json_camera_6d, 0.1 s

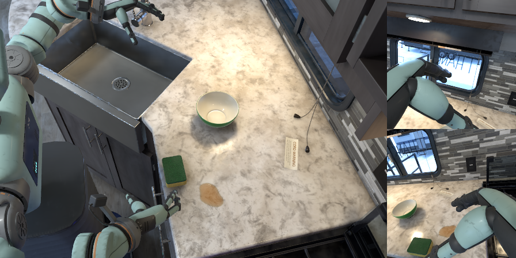R -90 145 759, -13 -31 94, 99 0 14, 81, tips 13 -10 103, 18 89 104, 3 90 105. L -116 -254 888, 72 68 15, -64 73 -26, 81, tips 13 10 103, 18 -89 104, 3 -89 105. Camera 1010, 2 -59 -81
{"right": {"position": [-0.090, 0.145, 0.759], "rotation": [0.041, -0.950, -0.308, 0.990, -0.003, 0.141], "gripper": 0.081, "thumb": [0.013, -0.010, 0.103], "index": [0.018, 0.089, 0.104], "middle": [0.003, 0.090, 0.105]}, "left": {"position": [-0.116, -0.254, 0.888], "rotation": [0.285, -0.087, -0.955, -0.637, 0.726, -0.257], "gripper": 0.081, "thumb": [0.013, 0.010, 0.103], "index": [0.018, -0.089, 0.104], "middle": [0.003, -0.089, 0.105]}}

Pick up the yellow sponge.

{"right": {"position": [-0.089, 0.145, 0.759], "rotation": [0.041, -0.950, -0.308, 0.990, -0.003, 0.141], "gripper": 0.081, "thumb": [0.013, -0.010, 0.103], "index": [0.018, 0.089, 0.104], "middle": [0.003, 0.090, 0.105]}, "left": {"position": [-0.115, -0.253, 0.888], "rotation": [0.285, -0.087, -0.955, -0.637, 0.726, -0.257], "gripper": 0.081, "thumb": [0.013, 0.009, 0.103], "index": [0.018, -0.089, 0.104], "middle": [0.003, -0.089, 0.105]}}
